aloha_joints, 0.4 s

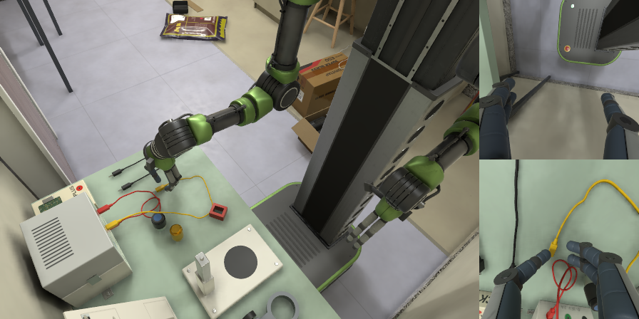R joints -3 -5 106 -34 -81 -110, 474 -250 42, 8 6 -99, -42 91 2, 24, tips 0 -21 146, 12 20 147, -12 20 147. L joints 1 -58 141 0 -111 -1, 93 220 71, 20 0 -98, -98 0 -20, 126, tips 0 75 145, 12 -74 147, -12 -74 147. Torso joints 634. Base. Camera 624 283 873, -38 -46 -81, -81 59 4
[0.011, -1.007, 2.453, -0.001, -1.946, -0.011, 1.00, 0.000, 0.075, 0.145, 0.012, -0.074, 0.147, -0.012, -0.074, 0.147, -0.060, -0.093, 1.848, -0.594, -1.413, -1.918, 0.19, 0.000, -0.021, 0.146, 0.012, 0.020, 0.147, -0.012, 0.020, 0.147, 0.634, 0.000, 0.000, 0.000]

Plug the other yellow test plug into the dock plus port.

[0.011, -1.007, 2.453, -0.001, -1.946, -0.011, 1.00, 0.000, 0.075, 0.145, 0.012, -0.074, 0.147, -0.012, -0.074, 0.147, -0.082, -0.031, 1.782, -0.677, -1.597, -1.652, 0.20, 0.000, -0.022, 0.146, 0.012, 0.020, 0.147, -0.012, 0.020, 0.147, 0.634, 0.000, 0.000, 0.000]
